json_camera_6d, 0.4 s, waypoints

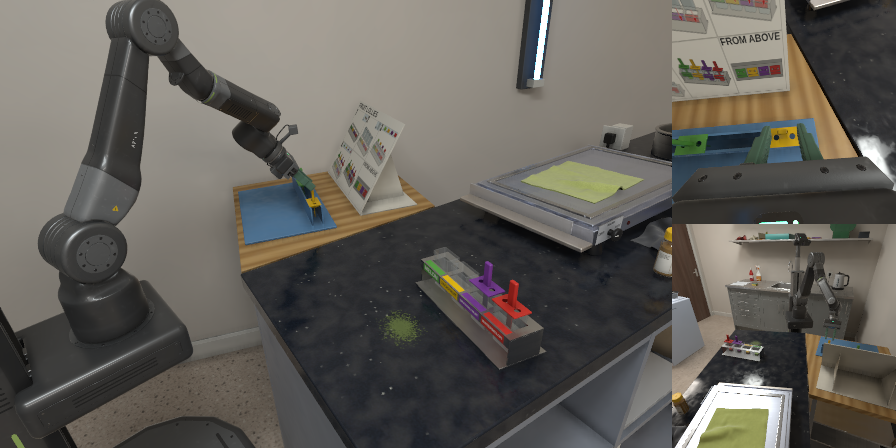R -79 -119 1229, 68 56 47, 25 42 -87, 36. Base. Camera 1366, -8 -89 -45
{"arm": {"position": [-0.079, -0.119, 1.229], "rotation": [0.689, -0.710, -0.147, 0.248, 0.421, -0.872], "gripper": 0.036}, "base": [0.000, 0.000, 0.000]}

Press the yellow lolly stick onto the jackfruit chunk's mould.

{"arm": {"position": [-0.068, -0.084, 1.250], "rotation": [0.688, -0.711, -0.148, 0.249, 0.422, -0.872], "gripper": 0.036}, "base": [0.000, 0.000, 0.001]}
